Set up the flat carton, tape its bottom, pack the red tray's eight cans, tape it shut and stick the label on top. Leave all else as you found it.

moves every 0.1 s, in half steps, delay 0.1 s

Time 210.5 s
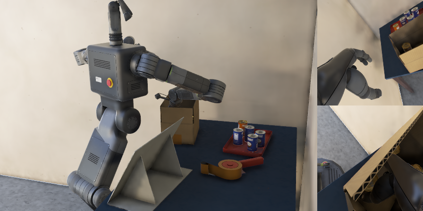C517 R507687747486596475493524597064t515507624i524586625m506586625r490540562l478540555e561617673 L485619823517598499402517506075t515498624i524408625m506409625r490460566l479461559e378595824

R502398498r500500502l500500502e522446503
R506368501r500500502e526428505
R506362501r500500502e523424507
R506362501r500500502e519424506
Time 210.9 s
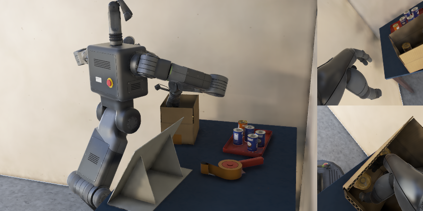C517 R508671748487596476493524597064t515507624i524586625m506586625r490540564l478539559e564608674 L485619823517598499402517506075t515498624i524408625m506409625r490460566l479461559e378595824

R510368499
R527386495498498498500
R550414486500494496500
R583452475501490492500
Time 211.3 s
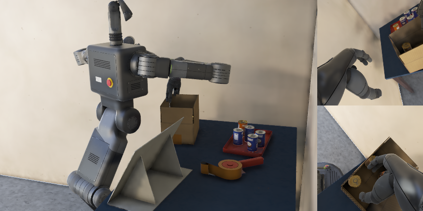C517 R510645748487596476493524597064t515507624i524586625m506586625r490540566l478539559e568594674 L484619823517598499402517506075t515498624i524408625m506409625r490460566l479461559e378595824

R611480466501488488500
R625498462502488484500
R629502460504488484500
R629504460504486484500
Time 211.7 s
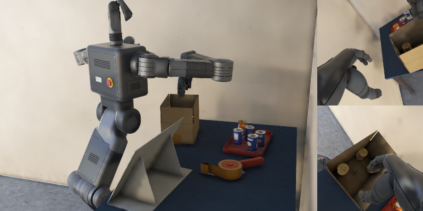C517 R530639742496597476488523596064t515507624i524586625m506586625r490540566l478539559e568589659 L485619823517598499402517506075t515498624i524408625m506409625r490460566l479461559e378595824

R627504460502486484500e488490432
R625502462502486484500e488488446
R629502462502488484500
R627504462504486484500
